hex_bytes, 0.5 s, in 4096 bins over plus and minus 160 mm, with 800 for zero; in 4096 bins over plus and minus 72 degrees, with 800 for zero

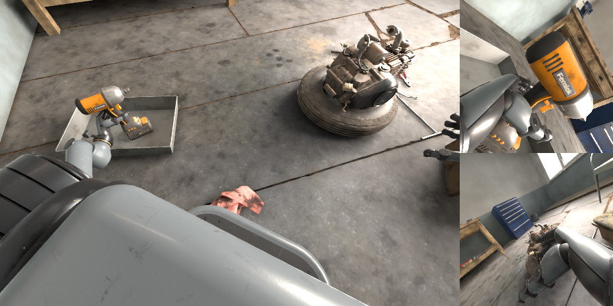R 473 347 248, -61 33 72, 74 -9 67, 96, tips 17 -13 122, 29 106 123, 6 107 125, -18 107 121. L -460 597 564, 57 -6 82, 81 -15 -57, 82, tips 17 3 124, 28 -96 125, 6 -96 125, -17 -96 121. Camera 757, 0 86 51, 100 0 0

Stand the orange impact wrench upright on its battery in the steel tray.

80180080280080080000080080080080080080080080080080080080087D84A448800800800257800800800800800800800800800800800800
